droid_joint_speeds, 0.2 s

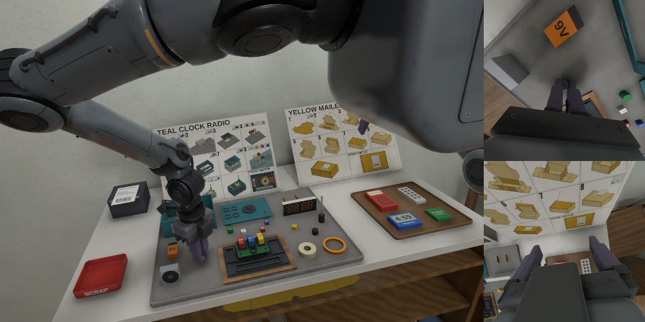R joints 8 -1 4 110 -3 -93 -1, 537 -260 214, 42 0 -91, 0 -100 0, 94. L joints 62 67 -110 106 -47 -22 -13, 311 375 33, 0 0 -100, 70 -71 0, 13. Torso joints 679. Base. Camera -278 320 557, 90 -12 -42, -18 -98 -10

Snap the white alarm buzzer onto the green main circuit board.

[0.00, 0.00, 0.00, 0.00, 0.00, 0.00, 0.00, 0.00, 0.20, 0.18, 0.10, 0.42, -0.37, -0.07, 0.07, 1.00, 0.000, 0.000, 0.000, 0.00]
